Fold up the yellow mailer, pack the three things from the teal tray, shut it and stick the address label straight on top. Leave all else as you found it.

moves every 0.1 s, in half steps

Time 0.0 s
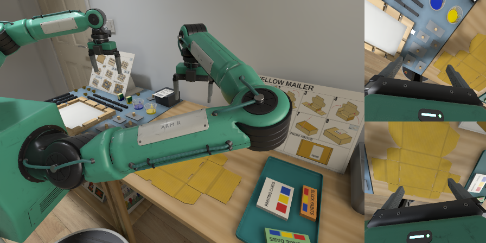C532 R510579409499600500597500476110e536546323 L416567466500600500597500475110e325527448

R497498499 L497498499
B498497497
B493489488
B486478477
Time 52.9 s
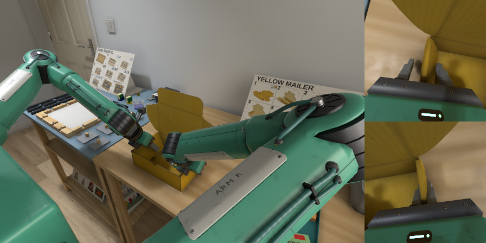C532 R512636377530586542581500442009e552539299 L467632410532585543581499442057e373548423

L497498502500500500460
L497498502501500502460
L495496503501498502467
L495496503
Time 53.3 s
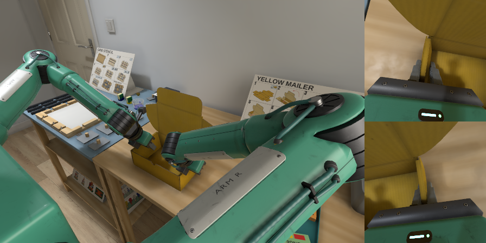C532 R512636378530586542581501442009e552539300 L467632410532585543581498442019e373548423

L498496501
hold
hold
hold
L501508497
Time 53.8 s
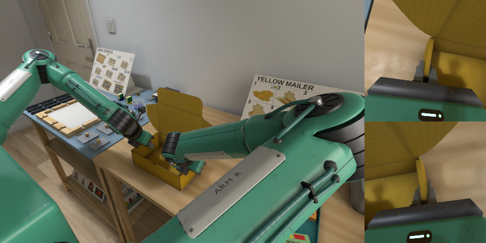C532 R512636378530586542581500442009e552539300 L466631411531585544582500442009e373547423

L501518497
L502532499e508514505
L501544497
L501552497
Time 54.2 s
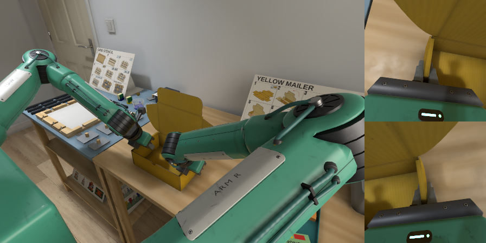C532 R512636378530586542581500442009e552540300 L466633411531584544581500442009e373548423

L501554497
L502546499496500500500
R503510501 L503536501
R500502504 L503514501
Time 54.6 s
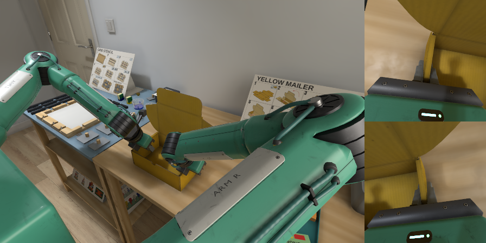C532 R512636378530586542581500442009e552540300 L466635410530585542581500442009e374549424

R500496512 L506496506
R518494529e494496509 L524490523e509494499
R536494544e496500509 L543490539e522494498
R545498550e499506510 L552494546e529502498
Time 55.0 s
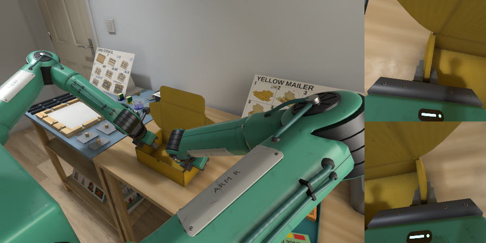C532 R516635383531585543581500442009e551539300 L471634416531585543581500442009e375549424

R547498553e507528507 L555496548e532508499
R546498552e513542506 L554498549e532508499
R543502547e507536512 L550498544
R531502535e499520514 L539498533501500497500
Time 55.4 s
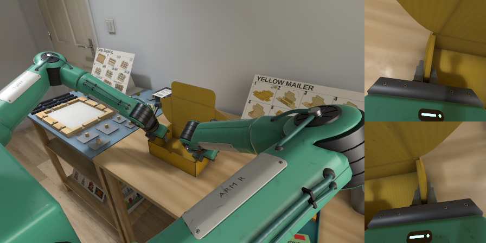C532 R527636394531585543581500442009e553545301 L481634427531585543581500441009e381550423

R519500524e497510511 L526498519
R507500512502500499500e498510508 L514498508
hold
R497502502 L503498498
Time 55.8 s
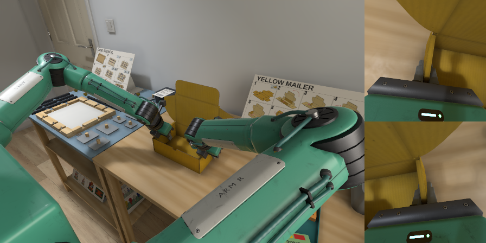C532 R530636397531585543581500442009e553546302 L484634430531585543581500441009e383550423

hold
R496502500502500499540 L502498496502500499540
R496502500502500499540 L502498496502500499540
R497502499502502499540 L502498496501500497538
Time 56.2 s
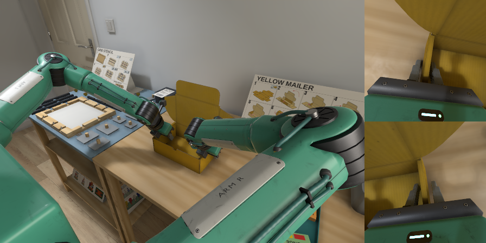C532 R530635398531585543581500442041e553546302 L484634430531585543581500441035e384550423

R497502499500502500540
R497502499500500500540
R499502498502500499525 L499500498500500500500
R499504498
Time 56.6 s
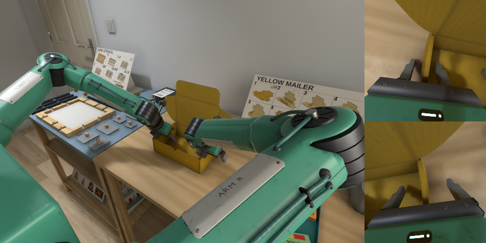C532 R530635398531585543581500441105e553546302 L484634430531585543581500441051e383550423

hold
R496498498500500500500 L499496498500500500500
R490474487493500504500 L493470488495500503500
R484442477486500508500 L485438479487500510500
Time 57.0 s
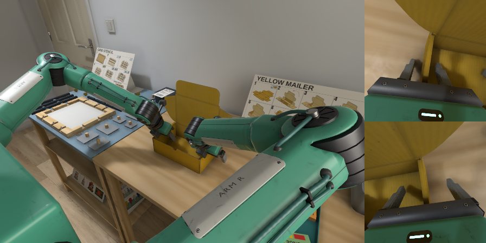C532 R529634397530586541581500441105e553544301 L484632429530586541581500441051e383549423

R480406470472500519500 L479406473473500521500
R484398463461500528500 L471396476458500528500
R516424441468500524500 L444416501452502518500
R551464415482498513500 L413444530450504502500e398522513
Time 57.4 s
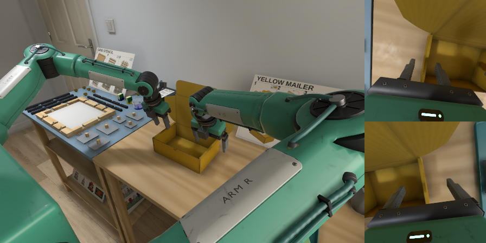C532 R528615388516596521581500441105e553537294 L477613425517597517581496441051e376543422

R570482403488498507500 L394456546449504494500e381538512
R579486403490498506500 L398458544453504491500e395540505
R587490412488498507500 L437476527471502494500
R595496418486498508500e523520423 L476492510
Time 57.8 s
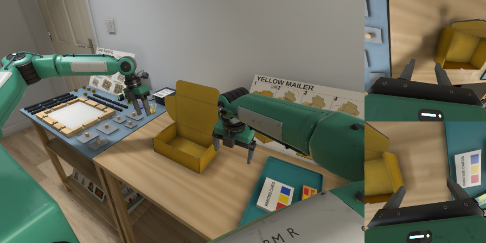C532 R544612369510598514582500443105e562539272 L458605434522596486578473444051e354549423

R601498424486498508500e519522435
R603498430486498508500e514524447
R602500433485498509500e511522456
R593500438486498508500e507518470
